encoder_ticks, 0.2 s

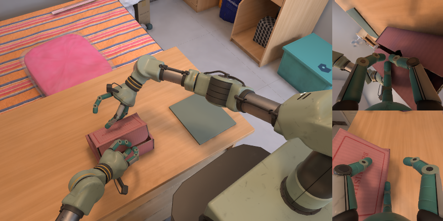R joints 65 4 -60 41 124 -78 71, 625 95 108, -4 79 -62, 87 -28 -41, 80, tips 0 -48 146, 42 24 147, -42 23 147. L joints 37 53 -60 117 77 -34 -22, 470 92 103, 40 -78 -48, 5 55 -84, 9, tips 0 11 146, 12 -7 147, -11 -7 147. Torso joints 358. Base. Camera 28 287 943, 48 -37 -80, -59 -80 2
2792,2093,1362,2520,3464,1156,2856,80,0,-48,146,42,24,147,-42,23,147,2470,2650,1360,3384,2924,1663,1798,9,0,11,146,12,-7,147,-11,-7,147,358,0,0,2048

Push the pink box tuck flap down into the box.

2791,2093,1361,2521,3466,1156,2861,80,0,-48,146,42,24,147,-46,15,147,2476,2645,1358,3376,2931,1661,1795,15,0,13,147,12,-7,147,-18,-7,149,358,0,0,2048
